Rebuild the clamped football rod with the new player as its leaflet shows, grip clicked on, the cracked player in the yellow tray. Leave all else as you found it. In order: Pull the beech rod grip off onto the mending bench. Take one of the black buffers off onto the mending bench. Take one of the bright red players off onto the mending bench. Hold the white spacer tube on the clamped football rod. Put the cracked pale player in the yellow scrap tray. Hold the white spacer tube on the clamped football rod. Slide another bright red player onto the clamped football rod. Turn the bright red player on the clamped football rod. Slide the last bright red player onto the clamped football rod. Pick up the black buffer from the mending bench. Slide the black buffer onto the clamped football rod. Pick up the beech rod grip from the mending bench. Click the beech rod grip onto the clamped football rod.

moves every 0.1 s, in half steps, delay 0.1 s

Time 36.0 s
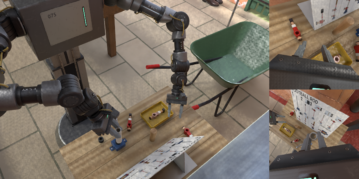C550 R489700360552585492485500401023e394632350 L564774425498574433400500503052e559675514

L538504476494458499500
L540504476493458497500
L540506476493458497500
L539506472493458497500
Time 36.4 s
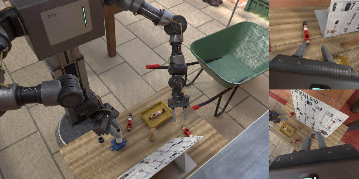C550 R489700360552585492485500401023e394632350 L571775420518571432403500474052e557680512

L541506471493460497500
L536504474495466497500
L529504482497474496500
L516502489498486498500
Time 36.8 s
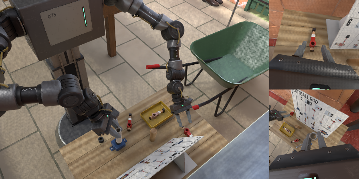C550 R489700360552585492485500401023e394632350 L579776415535569436412500452052e554685507

hold
hold
hold
L502510498
L503524493
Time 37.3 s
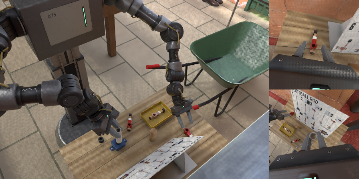C550 R489700360552585492485500401023e394632350 L579776414536568436413500451052e553686506

L504544487500498500500
L507554482
L507550484
L504536489
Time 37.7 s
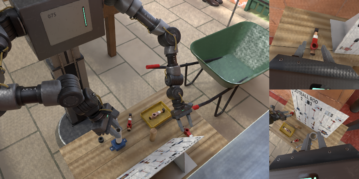C550 R489700360552585492485500401023e394632350 L581785412536568437413500450052e547692499

L501518496
hold
hold
L500500500500498500460
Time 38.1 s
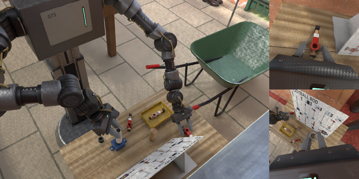C550 R489700360552585492485500401023e394632350 L581788411537568437414500450052e545694497

L500500500500498500460
L500500498500500500460
L500498500500500500460
L500498500500500500465
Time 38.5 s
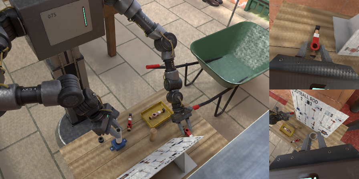C550 R489700360552585492485500401023e394632350 L581788411537568437414500449029e545694497

hold
L500498500
L498486500
L498470500
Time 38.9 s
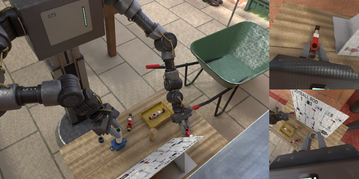C550 R489700360552585492485500401023e394632350 L581787411537568437414500449027e545694497

L488444502
L473424508
L447416513e544446548
L427418513500502500500
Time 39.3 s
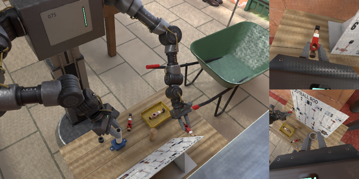C550 R489700360552585492485500401023e394632350 L576774412537568437414500449027e553685505

L413424512
L408426508500506500500
L405428503500510500500
L404428497500512500500
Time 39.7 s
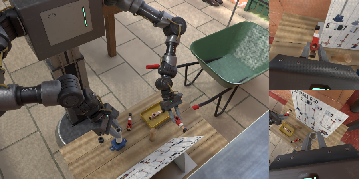C550 R489700360552585492485500401023e394632350 L558759414535568436412500452027e557679511

L404430491500512500500
L405430483500514500500
L407428472500516500500
L409426463500516502500e505480454
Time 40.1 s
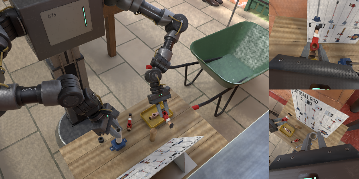C550 R489700360552585492485500401023e394632350 L539745411529568433408501460027e559676510

L416428456500516502500e504476438
L420428449500516500500
L419428441500516500500
L416432439500516500500
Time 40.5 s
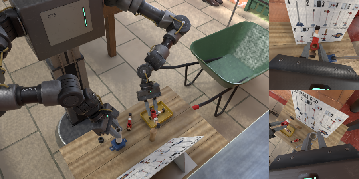C550 R489700360552585492485500401023e394632350 L523731402522568430404500471027e558671496

L411438443500516500500
L406446448500516500500
L398454461502514500500e460470384
L392462473502514500500e450468384
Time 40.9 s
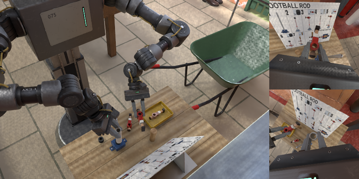C550 R489700360552585492485500401023e394632350 L505720392514568428402500481027e552667475

L393472485500512500500e441472391
L401480494500510500500e439464398
L425486501500506500500e448452415
L451490502500504500500e461450438
